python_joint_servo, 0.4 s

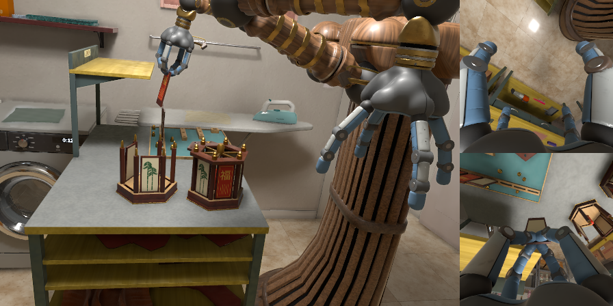R joints 50 110 -81 106 101 -84 -10, 705 -193 364, 24 4 -97, 34 93 12, 5, tips 0 -12 173, 11 -3 173, -2 13 172, -13 2 172. L joints 10 110 75 126 -114 -90 -49, 202 655 341, 0 0 -100, 0 -100 0, 195, tips 0 110 179, 110 0 179, 0 -110 179, -110 0 179. Torso joints 329. Base. Camera 512 1218 544, -6 -94 -33, -99 2 10
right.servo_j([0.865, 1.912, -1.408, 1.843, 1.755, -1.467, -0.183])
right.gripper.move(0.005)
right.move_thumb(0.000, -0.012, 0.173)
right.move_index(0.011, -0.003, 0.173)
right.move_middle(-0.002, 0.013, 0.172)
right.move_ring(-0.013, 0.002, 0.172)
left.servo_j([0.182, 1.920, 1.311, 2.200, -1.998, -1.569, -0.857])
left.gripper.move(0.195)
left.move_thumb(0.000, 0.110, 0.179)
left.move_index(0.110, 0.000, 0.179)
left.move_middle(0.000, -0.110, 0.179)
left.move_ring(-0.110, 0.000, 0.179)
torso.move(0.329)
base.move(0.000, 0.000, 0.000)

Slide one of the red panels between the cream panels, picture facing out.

right.servo_j([0.621, 1.920, -1.469, 1.700, 1.781, -1.516, -0.200])
right.gripper.move(0.000)
right.move_thumb(0.000, -0.001, 0.166)
right.move_index(-0.005, -0.002, 0.162)
right.move_middle(0.003, 0.003, 0.166)
right.move_ring(-0.003, -0.005, 0.166)
left.servo_j([0.184, 1.921, 1.313, 2.201, -1.998, -1.568, -0.859])
